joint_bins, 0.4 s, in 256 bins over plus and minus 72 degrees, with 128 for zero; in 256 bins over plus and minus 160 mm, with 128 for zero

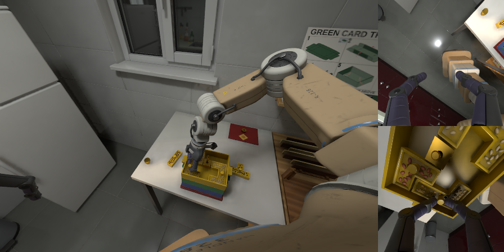R joints 99 28 -123 108 -49 -1 0, 373 -179 946, 5 19 -98, -97 24 0, 14, tips 0 -16 146, 0 14 146. L joints 129 38 -107 116 -84 30 -104, 341 265 1166, 0 0 -100, 0 -100 0, 59, tips 0 38 146, 0 -38 146. Torso joints 606. Base. Head -26 43. Camera 92 -36 1481, 66 -32 -68, -44 -90 0

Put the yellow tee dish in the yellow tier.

129 129 128 129 127 128 129 41 128 127 128 128 129 128 128 128 128 128 128 128 128 121 128 128 128 128 128 128 128 128 128 128 128 128
